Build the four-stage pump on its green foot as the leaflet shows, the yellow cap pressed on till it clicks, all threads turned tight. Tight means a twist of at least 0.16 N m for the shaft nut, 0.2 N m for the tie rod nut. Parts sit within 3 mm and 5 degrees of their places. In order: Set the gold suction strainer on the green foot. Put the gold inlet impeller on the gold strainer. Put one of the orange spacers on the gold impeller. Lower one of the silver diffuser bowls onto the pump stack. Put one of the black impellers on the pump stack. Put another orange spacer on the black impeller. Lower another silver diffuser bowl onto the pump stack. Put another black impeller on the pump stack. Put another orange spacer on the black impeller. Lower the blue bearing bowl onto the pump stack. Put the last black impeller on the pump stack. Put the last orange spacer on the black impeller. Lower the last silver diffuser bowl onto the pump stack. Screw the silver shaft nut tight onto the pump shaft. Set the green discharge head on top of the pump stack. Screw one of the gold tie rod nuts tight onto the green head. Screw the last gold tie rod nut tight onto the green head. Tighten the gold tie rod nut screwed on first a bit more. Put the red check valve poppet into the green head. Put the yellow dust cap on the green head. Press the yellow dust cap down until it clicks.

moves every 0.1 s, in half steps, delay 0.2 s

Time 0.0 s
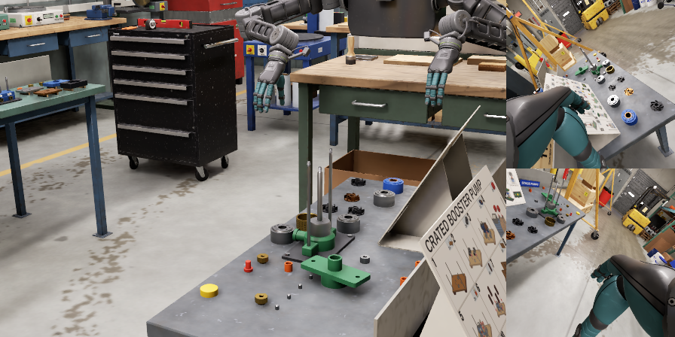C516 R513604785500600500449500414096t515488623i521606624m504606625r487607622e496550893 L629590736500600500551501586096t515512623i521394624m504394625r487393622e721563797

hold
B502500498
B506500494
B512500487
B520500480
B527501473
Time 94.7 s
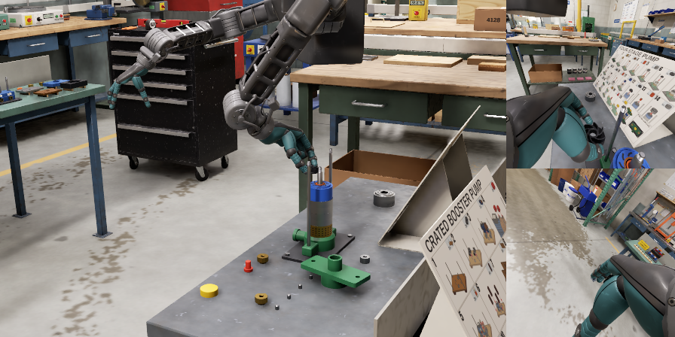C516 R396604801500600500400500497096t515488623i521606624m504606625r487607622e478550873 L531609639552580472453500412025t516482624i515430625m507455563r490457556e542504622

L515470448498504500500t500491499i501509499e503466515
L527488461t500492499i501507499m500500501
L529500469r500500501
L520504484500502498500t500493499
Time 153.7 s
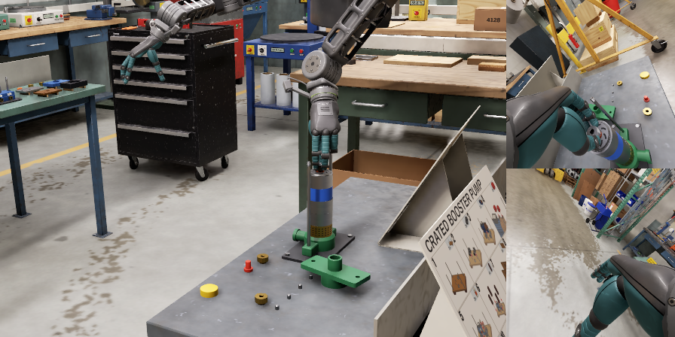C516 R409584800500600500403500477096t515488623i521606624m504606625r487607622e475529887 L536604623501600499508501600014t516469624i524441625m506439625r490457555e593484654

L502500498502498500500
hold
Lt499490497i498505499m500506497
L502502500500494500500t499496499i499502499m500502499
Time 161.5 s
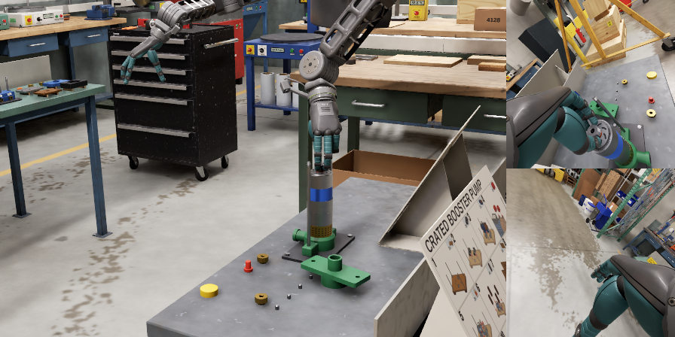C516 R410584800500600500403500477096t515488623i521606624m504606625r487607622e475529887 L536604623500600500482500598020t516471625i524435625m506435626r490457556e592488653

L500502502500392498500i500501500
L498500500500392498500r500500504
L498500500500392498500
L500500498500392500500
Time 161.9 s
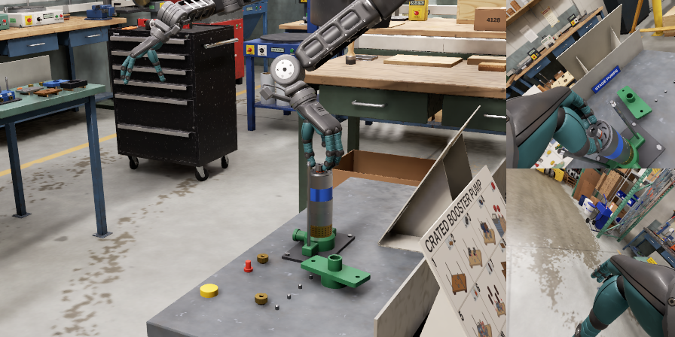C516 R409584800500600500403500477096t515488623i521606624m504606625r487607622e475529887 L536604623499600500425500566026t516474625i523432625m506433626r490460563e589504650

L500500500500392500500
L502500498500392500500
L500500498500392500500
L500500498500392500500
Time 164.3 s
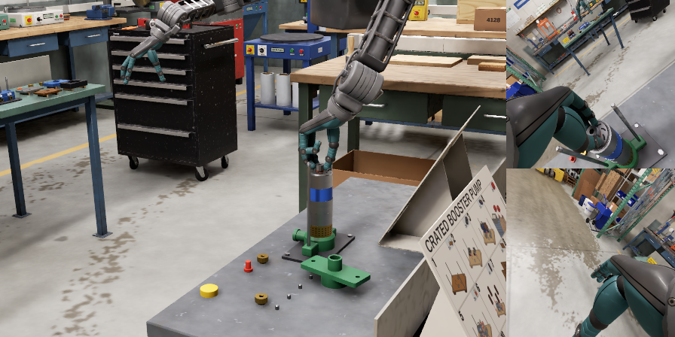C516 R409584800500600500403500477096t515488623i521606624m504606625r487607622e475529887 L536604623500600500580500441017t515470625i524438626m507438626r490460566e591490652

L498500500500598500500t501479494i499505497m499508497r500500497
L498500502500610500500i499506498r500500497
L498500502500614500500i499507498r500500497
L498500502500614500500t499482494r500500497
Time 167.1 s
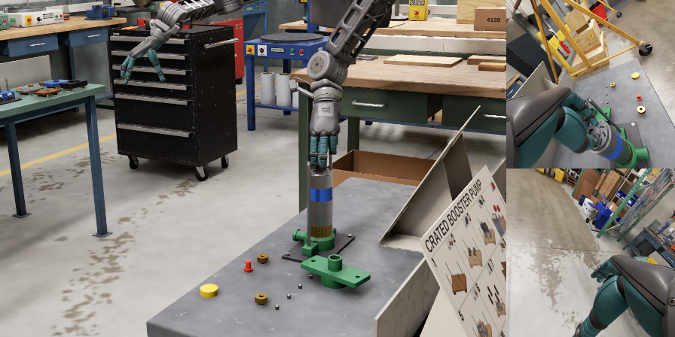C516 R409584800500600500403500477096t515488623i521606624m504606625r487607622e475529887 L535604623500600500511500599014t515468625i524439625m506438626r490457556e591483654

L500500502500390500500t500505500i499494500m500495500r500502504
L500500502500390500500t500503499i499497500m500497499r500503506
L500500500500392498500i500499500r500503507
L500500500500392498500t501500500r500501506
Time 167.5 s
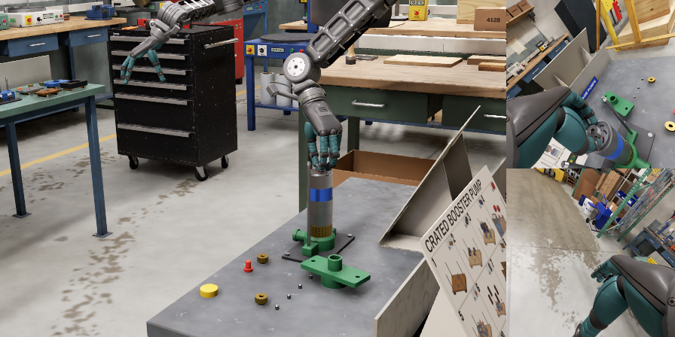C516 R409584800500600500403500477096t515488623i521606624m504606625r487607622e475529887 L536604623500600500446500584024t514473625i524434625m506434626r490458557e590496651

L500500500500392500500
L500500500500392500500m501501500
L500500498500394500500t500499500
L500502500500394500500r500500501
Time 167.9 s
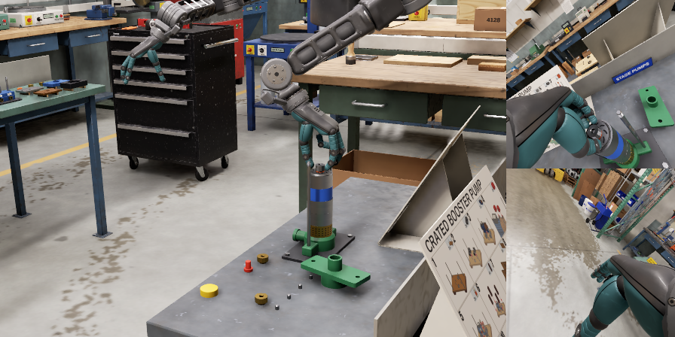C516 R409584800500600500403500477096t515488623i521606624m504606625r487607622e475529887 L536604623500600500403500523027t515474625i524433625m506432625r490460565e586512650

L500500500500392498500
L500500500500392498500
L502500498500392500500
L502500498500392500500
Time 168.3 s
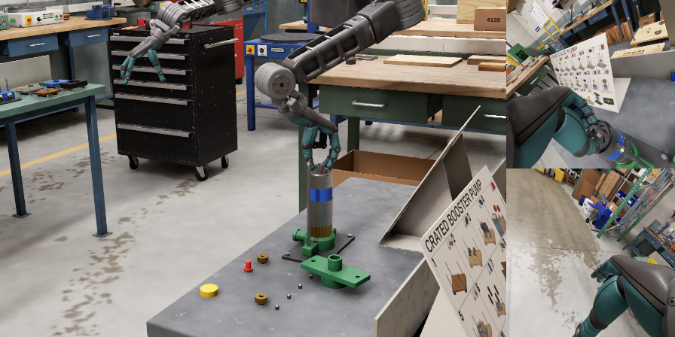C516 R409584800500600500403500477096t515488623i521606624m504606625r487607622e475529887 L536604623500600500414500449025t515473625i524433625m507433625r490460566e583520650

L502500498500392500500
L500500500500392500500
L500500500500392500500
L500498500500392500500
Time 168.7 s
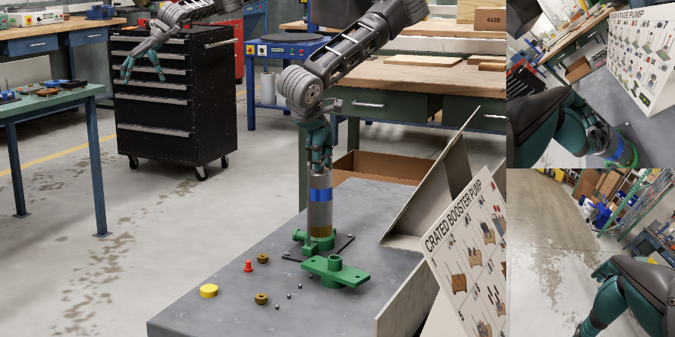C516 R409584800500600500403500477096t515488623i521606624m504606625r487607622e475529887 L536604623500600501473500404025t515473625i524433625m507433625r490460566e585517650

L502498500500392502500e513406505
L502500500500392502500
L504502501500398500500
L506502501500432498500
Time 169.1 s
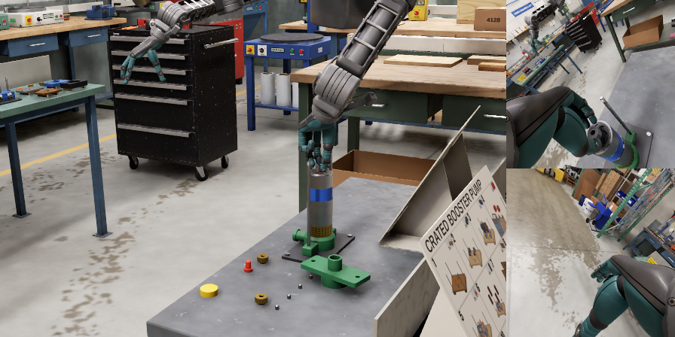C516 R409584800500600500403500477096t515488623i521606624m504606625r487607622e475529887 L535604623500600501547501412025t515473625i524433625m507433625r490460566e588500650

L504500501500472500500
hold
hold
L500500502500502500500t500494500i500504500m500504501
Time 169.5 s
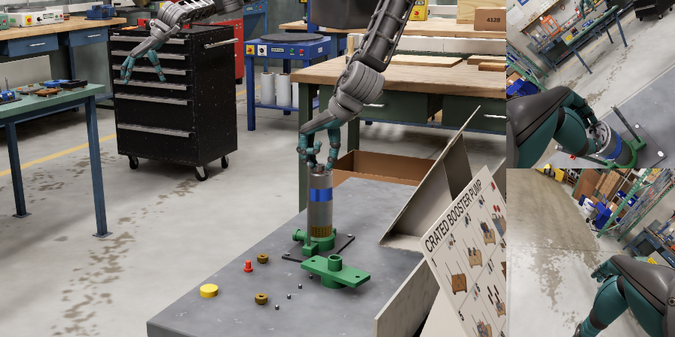C516 R409584800500600500403500477096t515488623i521606624m504606625r487607622e475529887 L536604623500600501584500445025t515473625i524433625m507433625r490460566e591489652

L500500502500504500500
L498500500500506500500t500495500i500505500m500505500
L498500500500512500500t500500499i500505500m500506500
L498502500500528500500i500505500m500501499
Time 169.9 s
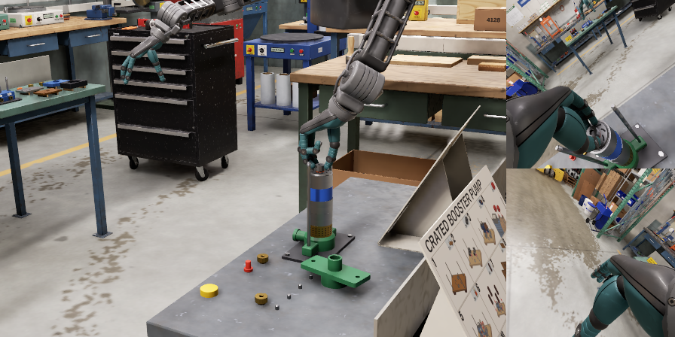C516 R409584800500600500403500477096t515488623i521606624m504606625r487607622e475529887 L536604623500600501583500444018t515470625i524436625m507436626r490460566e591490652

L500500502500550500500i500505500
L500500502500578500500i499500500m499502499
L500500500500600500500t500492499i499502499m499506499r500500499
L498502500500612500500t501486497i499504498m499508498r500500497
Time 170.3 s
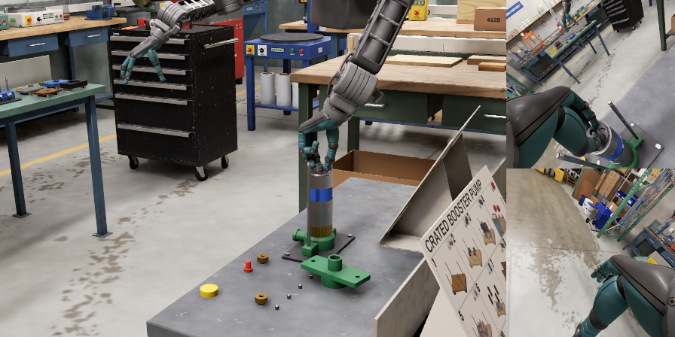C516 R409584800500600500403500477096t515488623i521606624m504606625r487607622e475529887 L536604623500600500566501425017t515471624i524441626m507438625r490460566e590493651

L500502500500616500500t501483495i499507497m500508497
L500500500500616500500r500500497
L498500502500616500500t499484495i499507498r500500497
L498500502498616500500r500500497
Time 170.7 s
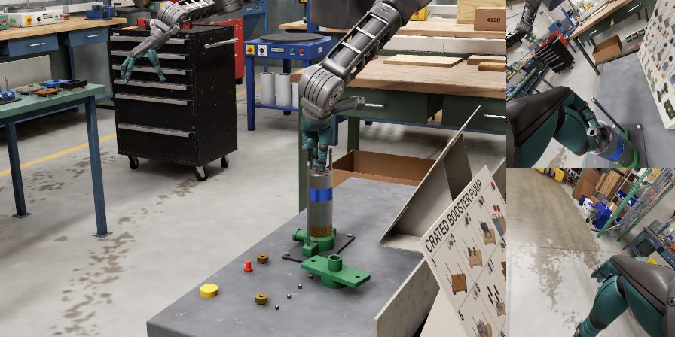C516 R409584799500600500403500477096t515488623i521606624m504606625r487607622e475529887 L536604623499600501494501400014t517470624i524441625m506441625r490460563e587510650

L498500502498618500500r500500497
L498500502500618500500r500499497
L498500502500618500500
L500500502500618500500
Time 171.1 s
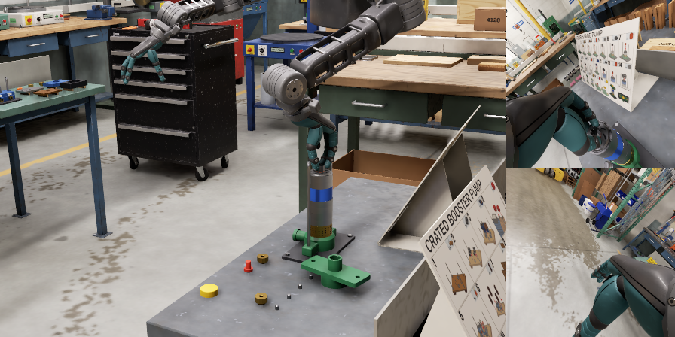C516 R409584800500600500403500477096t515488623i521606624m504606625r487607622e475529887 L536604623499600500423500436014t517469624i524441625m506441625r490460560e584520651

L499500504500618500500r500499498
L499500504500616500500
L499500504500616500500
L499500504500618500500t498484495r500499499
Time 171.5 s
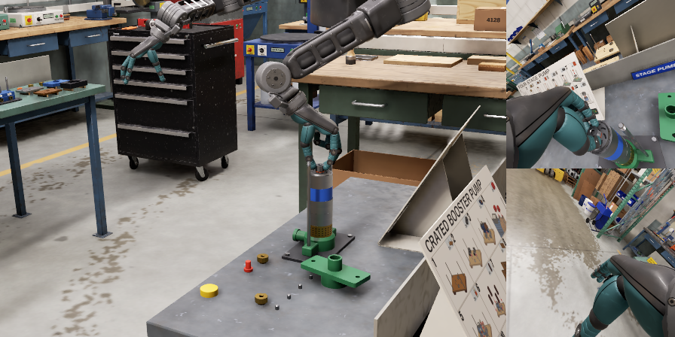C516 R409584799500600500403500477096t515488623i521606624m504606625r487607622e475529887 L536604623500600500401500512014t517469624i524441625m506441625r490459557e585515650

L499500504500618500500
L501500504502616500500e518408512
L501500504502616500500
L502500502502616500500
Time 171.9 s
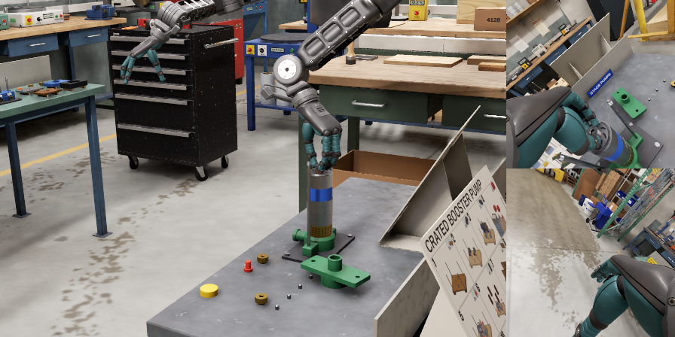C516 R409584800500600500403500477096t515488623i521606624m504606625r487607622e475529887 L536604623500600499441501581014t516469624i524441625m506440625r490457556e589499650

L503502503502610500500
L503500505502572500500
L503500505502530500500
hold
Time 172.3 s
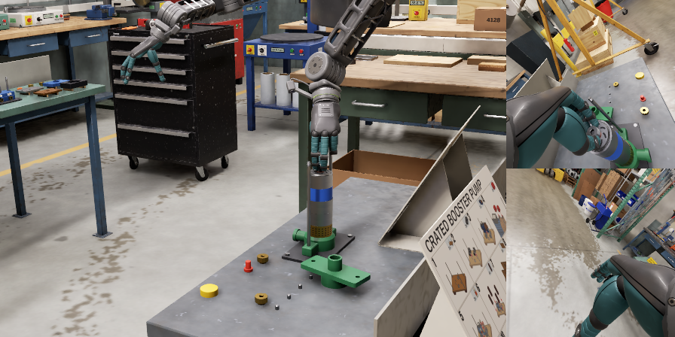C516 R409584800500600500403500477096t515488623i521606624m504606625r487607622e475529887 L536604623500600500514500599014t515469624i524441625m506440625r490457556e591483654

Lt499486496i498508497m499509496
Lt499489497i498506498m500507497
L503502503502496500500t500496499i499502499m500502499
L503502503502486500500t500501500i500499500m500499500
L502500502500452500500t500503500i501497500m500497500
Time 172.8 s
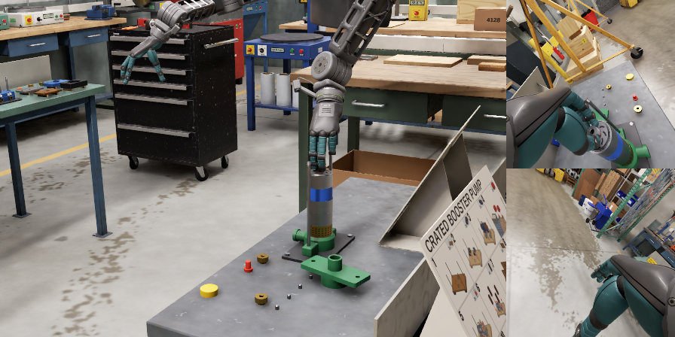C516 R409584799500600500403500477096t515488623i521606624m504606625r487607622e475529887 L536604623500600500520500598014t515469624i524440625m506440625r490457556e591481654

L502500502500416500500t500505500i500495500m500495500
L500502502500394500500
L500502502500390500500t500501500i500498500
L500500502500392500500i500498500m500498500r500501504
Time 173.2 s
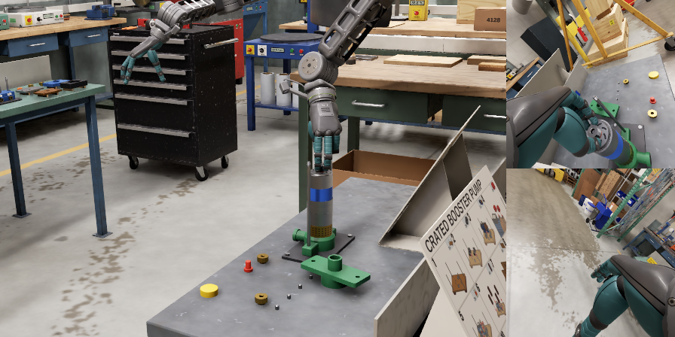C516 R409584800500600500403500477096t515488623i521606624m504606625r487607622e475529887 L536604623500600500480500598023t515473624i524436626m506435626r490457556e591486653

L500500500500392498500r500502506
L498500498500392498500r500503507
L500500500500392500500r500501506
L500500500500394500500i499500500
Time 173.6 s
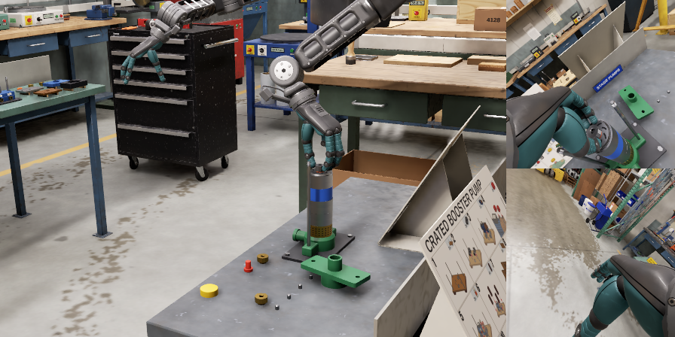C516 R409584800500600500403500477096t515488623i521606624m504606625r487607622e475529887 L536604623500600500417500556025t515473624i524433626m506433626r490459560e589503650

L500500498500394500500
L500500498500394498500r500500501
L500500498500392498500r500500501
L502500500500392500500
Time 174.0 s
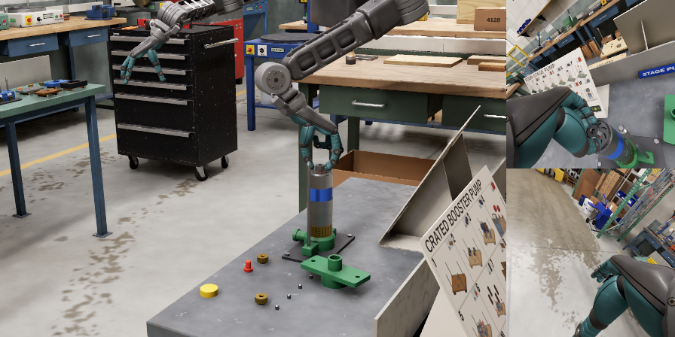C516 R409584800500600500403500477096t515488623i521606624m504606625r487607622e475529887 L536604623499600500401499483025t515473624i524433626m506432626r490460565e585516650

L500500500500392500500
L502500498500394500500
L500500500500394500500
L502500498498392500500
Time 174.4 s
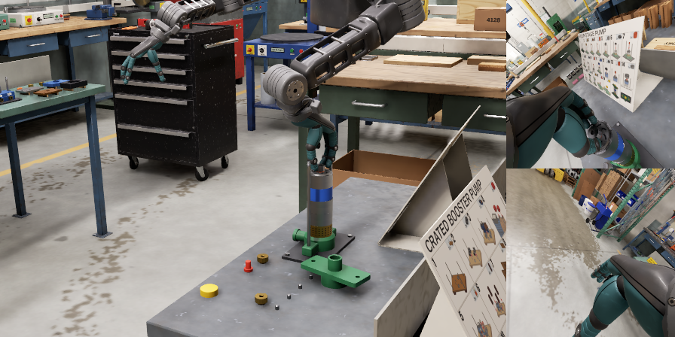C516 R409584800500600500403500477096t515488623i521606624m504606625r487607622e475529887 L536604623500600501440500420025t515473624i523433626m506432626r490460566e583520651

L502500500500392500500
L502500500500392500500
L500498500500392500500
L500500500500392500500
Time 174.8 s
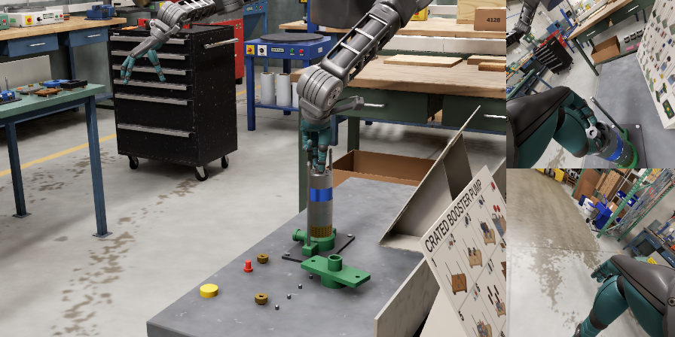C516 R409584800500600500403500477096t515488623i521606624m504606625r487607622e475529887 L536604623500600500512500401025t515473624i523433626m506432626r490460566e587511650

L502500500500400502500e514426511
L504500501500434502500
hold
L502500502500496500500
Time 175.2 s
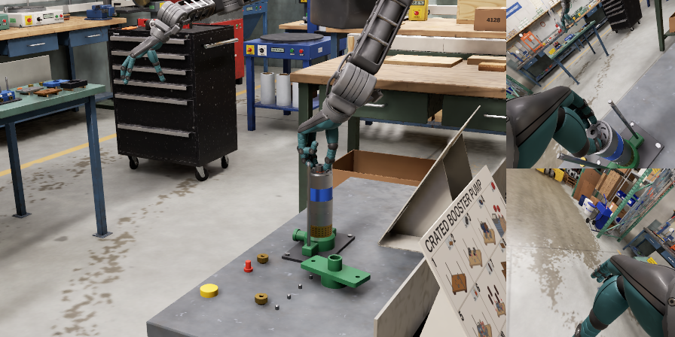C516 R409584800500600500403500477096t515488623i521606624m504606625r487607622e475529887 L536604623500600500574500433025t515473624i523433626m506432626r490460566e589493651

hold
Lt500495500i500505500m500506500
L500500500500502500500
L500500500500504500500i500506500m500506500
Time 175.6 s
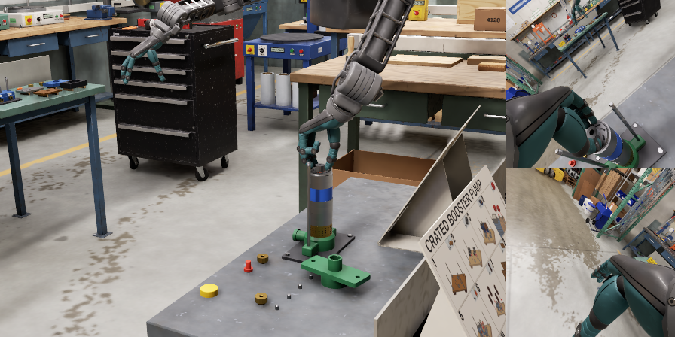C516 R409584800500600500403500477096t515488623i521606624m504606625r487607622e475529887 L536604623500600500578501437025t515473624i523433626m506433626r490460566e590491652

L500500500500506500500t500501500i500506500m500506500
L500502500500510500500i500506500m500501499
L500502500500528500500t500498500i500501500m500503499
L500500500500548500500t500491498i499502499m500504498r500500499
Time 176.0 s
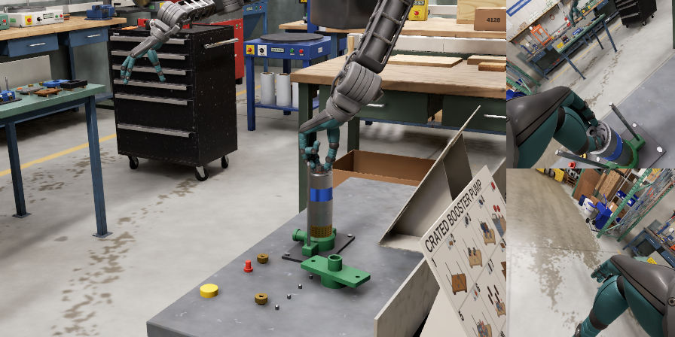C516 R409584800500600500403500477096t515488623i521606624m504606625r487607622e475529887 L536604623499600500576501435017t516471625i524440626m507439627r490460566e590491652

L500500500500576500500t501485496i499505497m499507497r500500497
L500500500500598500500t500487496
L498500500500608500500t500487496i499506498r500500497
L498500502500610500500t499486496r500500497
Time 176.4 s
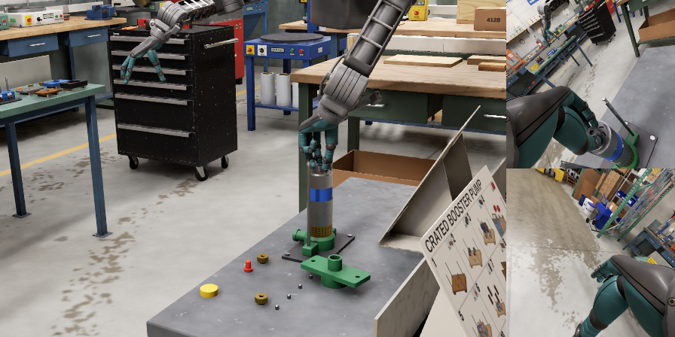C516 R410584799500600500403500477096t515488623i521606624m504606625r487607622e475529887 L536604623499600500544501410014t516470624i524441625m506440625r490460564e589498650

L498500502500612500500t499485495i499507498m500507497
L498500502500612500500t499484495r500500497
L497500503498612500500
L497500503498612500500r500499497
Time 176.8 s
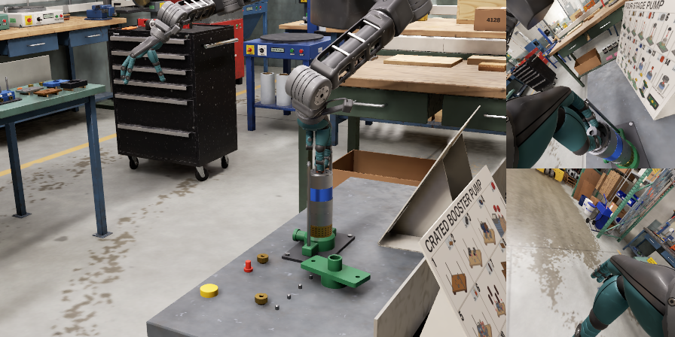C516 R409584799500600500403500477096t515488623i521606624m504606625r487607622e475529887 L536604623499600501469500405013t517469624i524442625m506440625r490460561e586516650

L497500503500614500500
L497500505500614498500
L497500505500612500500t498484495r500499498
L499500506500612500500
